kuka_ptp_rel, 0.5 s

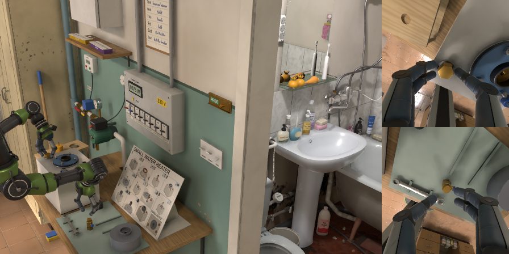R joints 7 4 82 36 -105 65, 457 -207 109, 0 0 -100, 37 -93 0, 32, tips 0 -25 146, 12 24 146, -12 24 147. L joints 7 6 99 39 -96 107, 516 203 223, -1 0 -100, 28 -96 -1, 34, tips 0 26 146, 12 -24 146, -12 -25 147. Torso joints 841. Base. Camera -408 -1610 1207, 68 62 -40, 67 -74 1

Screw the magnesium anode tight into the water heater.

R: PTP_REL {A1 -0.05, A2 0.11, A3 -0.17, A4 -0.01, A5 0.05, A6 0.02}
R: GRIP(32.3)
L: PTP_REL {A1 -6.61, A2 -5.70, A3 6.30, A4 -26.67, A5 21.47, A6 47.88}
L: GRIP(22.6)
L: SET_thumb({thumb_x 0.0, thumb_y -6.9, thumb_z -1.0})
L: SET_index({index_x 0.0, index_y 4.1, index_z 1.1})
L: SET_middle({middle_x 0.0, middle_y 5.3, middle_z -0.5})
